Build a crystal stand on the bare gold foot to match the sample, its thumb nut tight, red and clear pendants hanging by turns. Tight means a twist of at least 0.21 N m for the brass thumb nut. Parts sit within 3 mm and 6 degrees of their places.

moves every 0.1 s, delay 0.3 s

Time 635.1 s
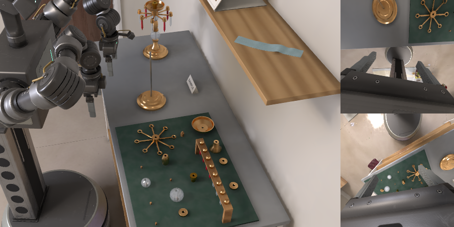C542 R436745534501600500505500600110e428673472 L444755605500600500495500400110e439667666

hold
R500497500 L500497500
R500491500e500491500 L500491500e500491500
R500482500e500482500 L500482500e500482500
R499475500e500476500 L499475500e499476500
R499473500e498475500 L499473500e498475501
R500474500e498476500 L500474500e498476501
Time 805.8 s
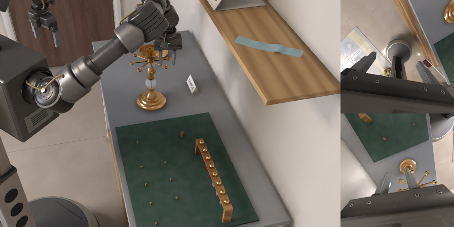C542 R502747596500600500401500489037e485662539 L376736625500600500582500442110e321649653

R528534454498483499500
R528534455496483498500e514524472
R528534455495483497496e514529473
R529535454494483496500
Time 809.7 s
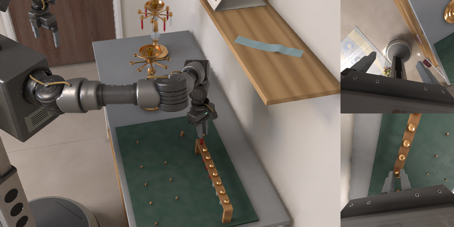C542 R536787540512599488427500431017e503699497 L376736625500600500582500442110e321649653

R485465547499484500500e492464536
R483467554500482500500e490467540
R482470557500480500500e488471544
R482472558500479501500e485472545
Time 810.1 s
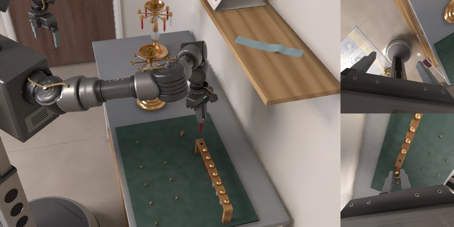C542 R534772547513598489434500425017e502690502 L376736625500600500582500442110e321649653

R482474558501479501500e483474546
R482475559501480500500
R481476559501480500500
R480476560500480500500
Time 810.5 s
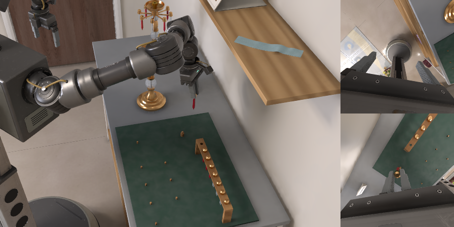C542 R528759569516598492457499410017e497677520 L376736625500600500582500442110e321649653

R479477560500480500500
R478478559500481500500
R476481559501481500500
R475483558501482499500
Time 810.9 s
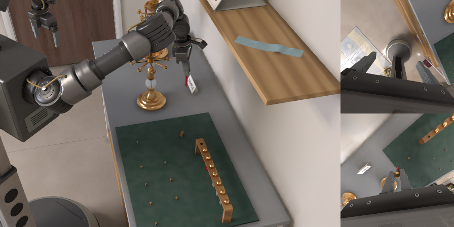C542 R521749593517599497484500401017e490670539 L376736625500600500582500442110e321649653

R472488558501482499500
R469492558500481500500
R467498556500481500500
R468502552500483500500e457514542
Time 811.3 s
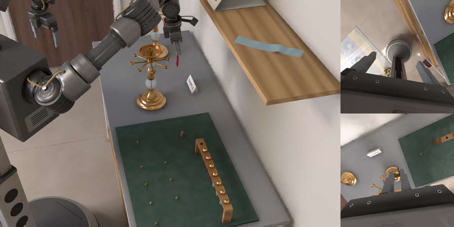C542 R512742617517599502510500401017e478668559 L376736625500600500582500442110e321649653

R475505541501489500500
R482504529501494500500
R491502515
R497501504500499500500
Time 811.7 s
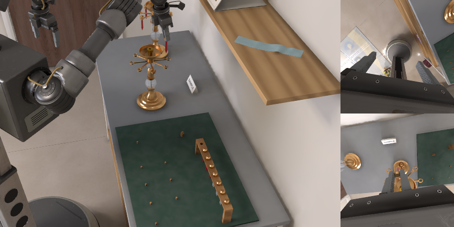C542 R499740640516599505535500406017e461672579 L376736625500600500582500442110e321649653

hold
hold
hold
hold
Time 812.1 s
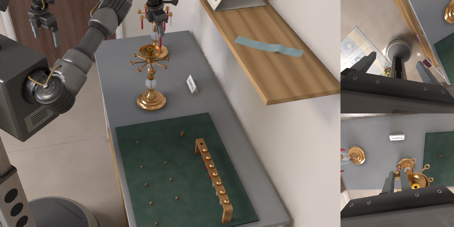C542 R494741648516599507540500408017e453676585 L376736625500600500582500442110e321649653

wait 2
R500506499
R500512499
R500517499
R500518499
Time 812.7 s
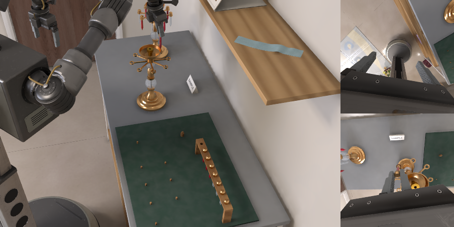C542 R494741648516599507540500408017e454676585 L376736625500600500582500442110e321649653

R499522499
R499526500
R500528500
R500527500
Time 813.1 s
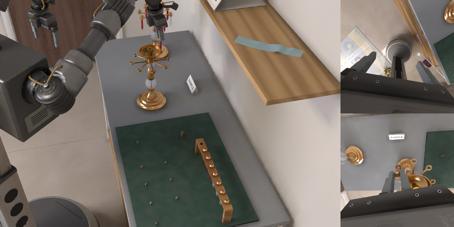C542 R494747647516599507540500408017e457678584 L376736625500600500582500442110e321649653

R500520500e509513498
R500515500e506512500
R500507500e503507500
Re501503500
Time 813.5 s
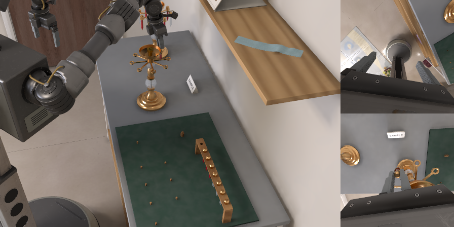C542 R494758648516599507540500408017e461683584 L376736625500600500582500442110e321649653

hold
R500500500
hold
R500500499500500500513
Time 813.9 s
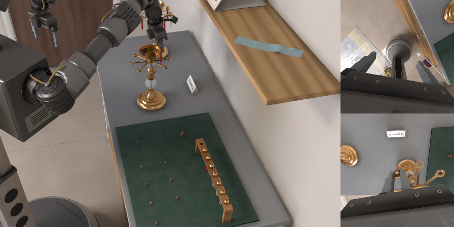C542 R494762648516599507540500408017e462686584 L376736625500600500582500442110e321649653

hold
hold
hold
hold
hold
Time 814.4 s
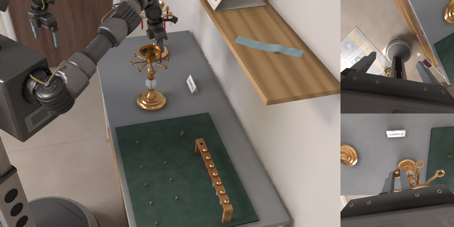C542 R494762647516599507540500408017e462686584 L376736625500600500582500442110e321649653

hold
hold
R498488499
R496475498
R494462498
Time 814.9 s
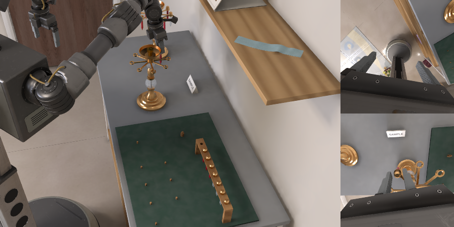C542 R494762647516599507540500408030e462686584 L376736625500600500582500442110e321649653

R493459496
R497462491500499500500
R503470484500496500500
R513480471500493500500
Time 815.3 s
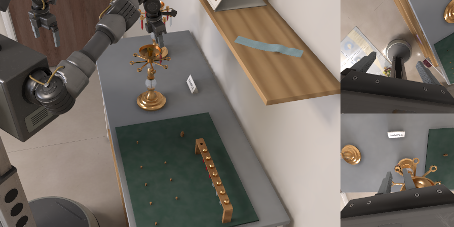C542 R493752647516599507540500409030e461681583 L376736625500600500582500442110e321649653

R522488460500490500500
R529499451500488500500
R531509448500488500500
R532520448501489499500
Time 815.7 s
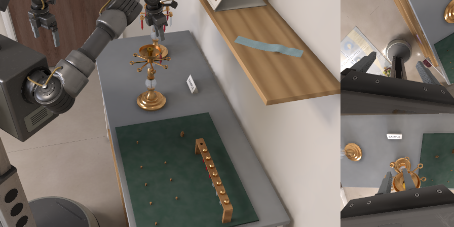C542 R495741639516598508546500411030e463671576 L375736625500600500582500442110e321649653

R532527450502490498500
R531533451502491498500
R530535453502492498500e534524448
R529537455502493497500e532533450
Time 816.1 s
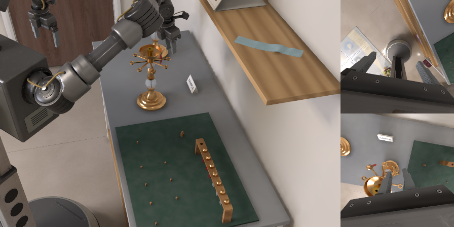C542 R509747616516598513561500421030e485669547 L376736625500600500582500442110e321649653

R530538455503493497500e529536449
R530539455503493497500e523534450
R529539455503493497500e519537449
R528538454503493497500
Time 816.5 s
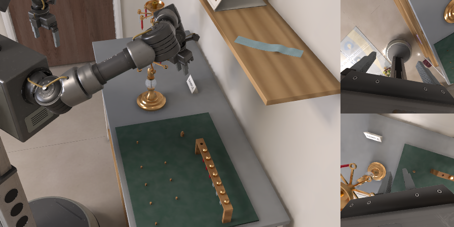C542 R519760599518597517569500427030e495677532 L376736625500600500582500442110e321649653

R528536453503492498500
R527533451503491498500e504533446
R526531448502489498500e500533445
R524524446502488498500
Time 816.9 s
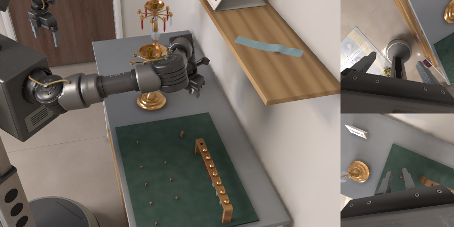C542 R530775581520595523576500435030e502691511 L376736625500600500582500442110e321649653

R522518443502486499503
R518511440501485500500
R514505437501485500500
R510501436500487500500
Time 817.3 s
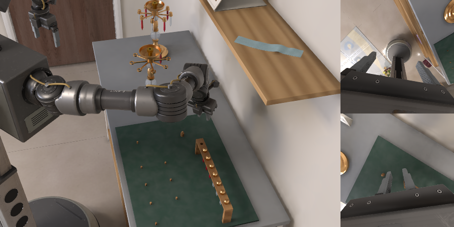C542 R541787557517594529586500449032e501705485 L376736625500600500582500442110e321649653

R506500434500490500500
R503499435500493500500
R501500434500495500500
R500499437500497500500
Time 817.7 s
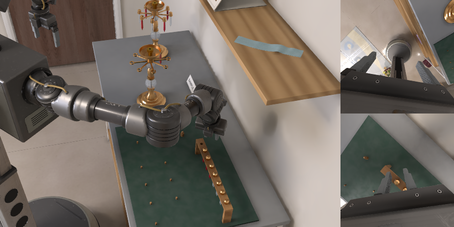C542 R545788531512594532594500466033e495711466 L376736625500600500582500442110e321649653

R499500440499498500500
R499499452
R499500466e491501487
R500500482e496498494
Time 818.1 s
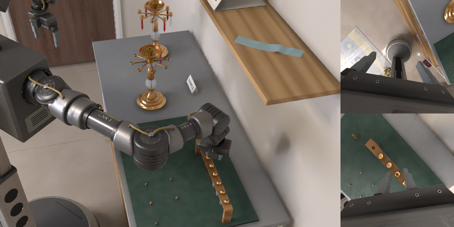C542 R545788508510594534596500471033e488716455 L376736625500600500582500442110e321649653

Re498496498
R500499500500500500500
hold
hold
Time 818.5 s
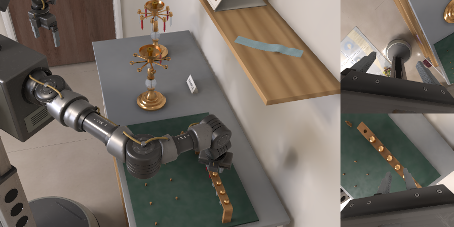C542 R545788496510594533596500471033e483718449 L376736625500600500582500442110e321649653

R500500500
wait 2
R501509503
R502518506
R503522508
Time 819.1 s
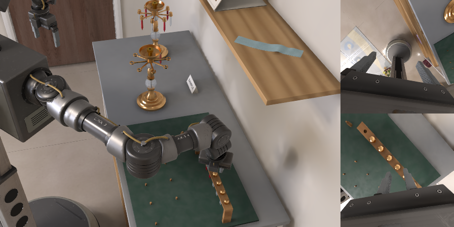C542 R545788496510594533596500471033e483718448 L376736625500600500582500442110e321649653

R502520507
R502517506
R501514505
R500508503
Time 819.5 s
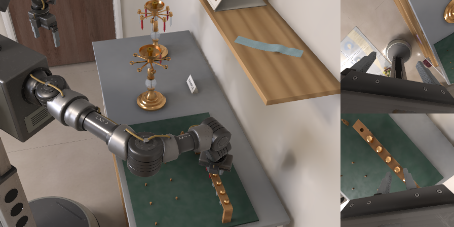C542 R545794498510594533596500471033e484717450 L376736625500600500582500442110e321649653

hold
hold
hold
R500500500500500500467
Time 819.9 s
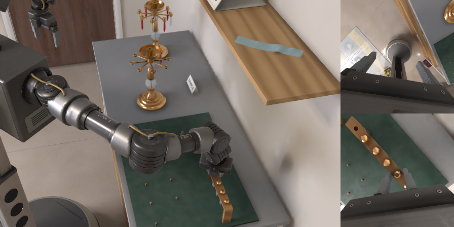C542 R546800500510594533596500471033e486717452 L376736625500600500582500442110e321649653

hold
hold
hold
hold
hold
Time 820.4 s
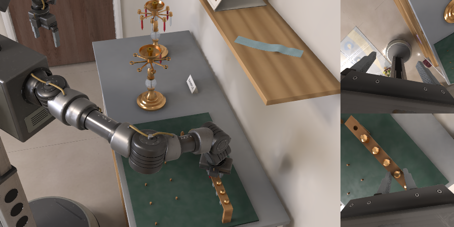C542 R546800500510594533596500471030e486717452 L376736625500600500582500442110e321649653

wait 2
R500488500
R500475500
R500462501
R499457502
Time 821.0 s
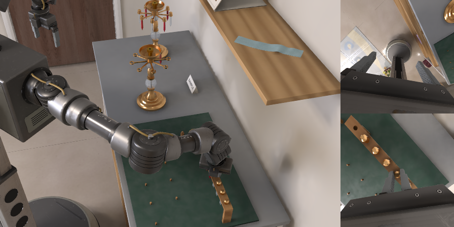C542 R546800500510594533596500471017e486717452 L376736625500600500582500442110e321649653

R499461503
R498470507500499500500
R497477518500498500500
R494481532500497500500
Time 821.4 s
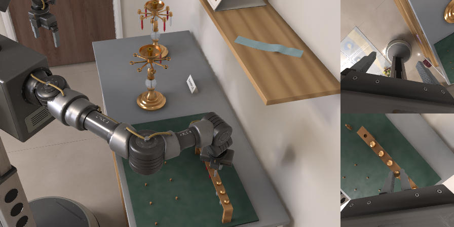C542 R546787500510594533596500471017e485716451 L376736625500600500582500442110e321649653

R490483547500496500500
R487484556500496500500
R486486561500495501500
R486487563500495501500
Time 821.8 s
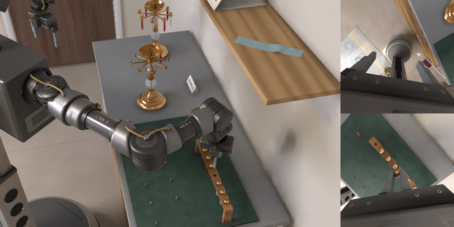C542 R545777506510594533596500473017e487714453 L376736625500600500582500442110e321649653

R486489562500495500500
R485489562500495500500
R484489562500495500500
R484487562501496500500e513483543
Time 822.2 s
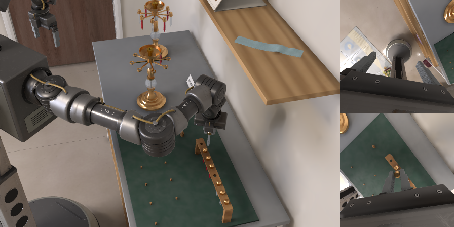C542 R540771530507594533598500480017e494710464 L376736625500600500582500442110e321649653

R483486561501496500500e510478543
R482484561e507473544
R481483559500498500500e505475547
R479480557500498500500e502477546
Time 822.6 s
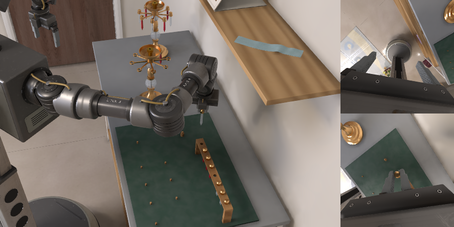C542 R534766558505594534599500486017e501703485 L376736625500600500582500442110e321649653

R476477555500499500500e499478546
R474474553500501500500e495474545
R474472552
R474471552501500500500
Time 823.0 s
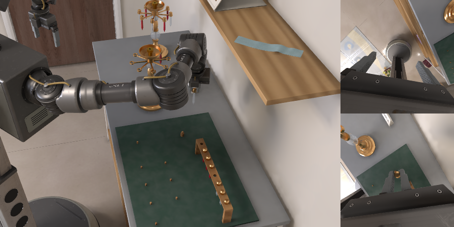C542 R527760579503594534599500489017e503695499 L376736625500600500582500442110e321649653

R476472553501498500500e485473548
R478473554500496499500e480472551
R479474556500495499500e477477555
R479476556500494500500e474484556
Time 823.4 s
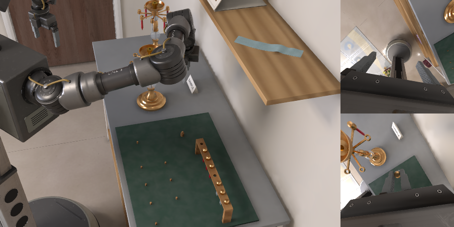C542 R517749601504594534599500489017e500685518 L376736625500600500582500442110e321649653

R477479556501494500500e471487556
R473483555501493500500e467490556
R465491551501494499500
R458498545500495499500
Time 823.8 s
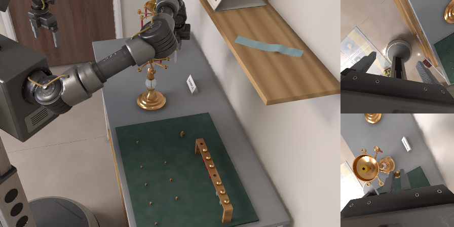C542 R509739623501594534600500495017e492676540 L376736625500600500582500442110e321649653

R452507535500496500500
R451514524
R459516513501499500500
R471513506
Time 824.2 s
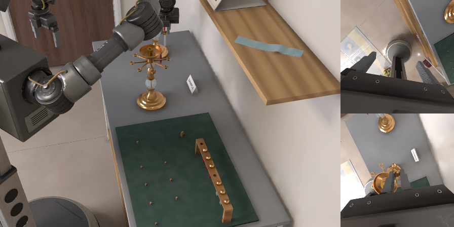C542 R496735644499594534600500503017e480673560 L376736625500600500582500442110e321649653

R485508502
hold
hold
hold
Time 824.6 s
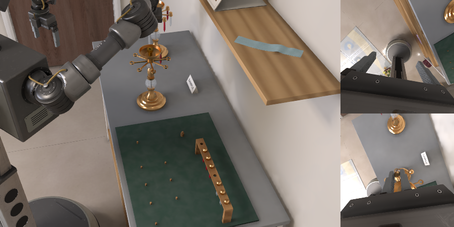C542 R479741651499594534600500506017e477676566 L376736625500600500582500442110e321649653

hold
hold
hold
R500506499
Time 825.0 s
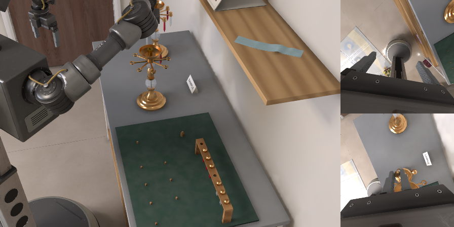C542 R479741652498594535600500506017e477676566 L376736625500600500582500442110e321649653

R499512498
R499517498
R500518499
R500522500
R500526500
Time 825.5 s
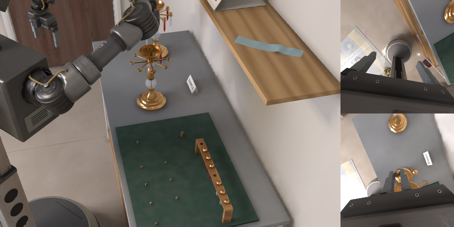C542 R478744651498594535600500506017e478678566 L376736625500600500582500442110e321649653

R500528499
R500526499
R500521500
R500515500
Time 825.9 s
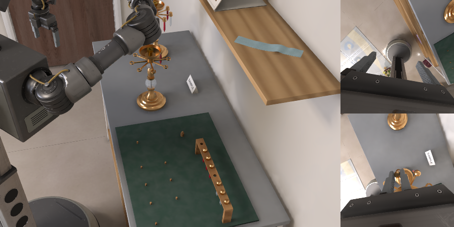C542 R478753651498594534600500506017e480683566 L376736625500600500582500442110e321649653

R500508500
hold
hold
R500500500500500500513
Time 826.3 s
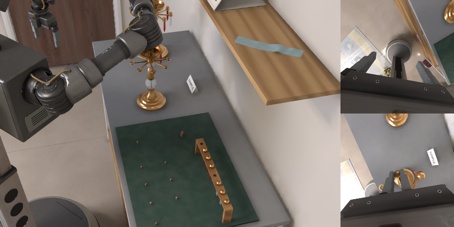C542 R479761651498594535600500506017e482688566 L376736625500600500582500442110e321649653

hold
hold
hold
hold
hold
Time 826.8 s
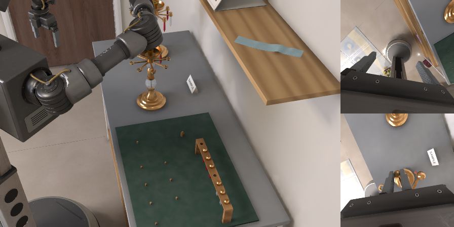C542 R479761651498594535600500506025e482689566 L376736625500600500582500442110e321649653

R500489495
R500477491
R501464487
R501461484
R504463480
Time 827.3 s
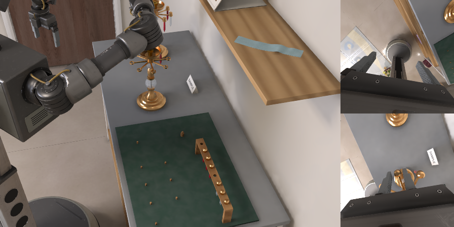C542 R479759650498594535600500506030e482688566 L376736625500600500582500442110e321649653

R509471473499502500500
R517481461498504500500
R524489451497505500500e519489457
R528497443497506501500e519488450
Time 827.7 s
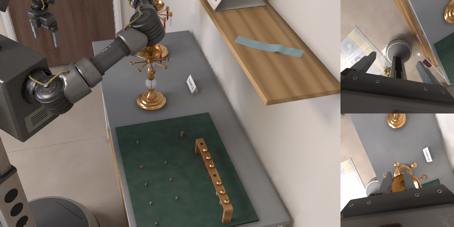C542 R480743642499594535600499505030e485678556 L376736625500600500582500442110e321649653

R530504441497507501500e519493447
R530512441497507500500
R529517444497507500500
R529522446497506500500
